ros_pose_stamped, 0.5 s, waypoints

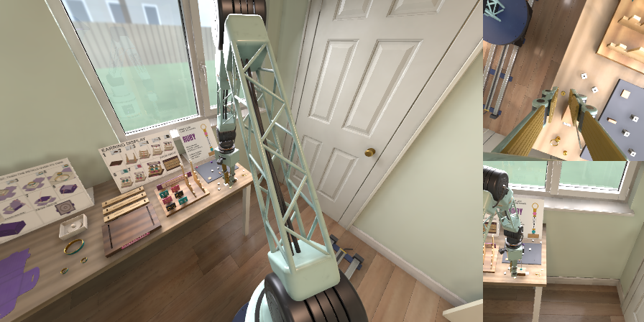R 676 -242 71, -1 0 -100, 97 25 -1, 26. Base. Camera 49 155 790, 62 -50 -60, -62 -78 0
pose: {position: {x: 0.6760, y: -0.2425, z: 0.0708}, orientation: {x: -0.611, y: -0.791, z: 0.002, w: 0.003}}
gripper: {position: 0.0264}
base: {forward: 0.0000, left: 0.0000, turn_left: 0.000}

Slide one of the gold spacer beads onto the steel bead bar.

pose: {position: {x: 0.6755, y: -0.2422, z: 0.0255}, orientation: {x: -0.606, y: -0.796, z: -0.003, w: -0.002}}
base: {forward: 0.0001, left: 0.0002, turn_left: 0.000}
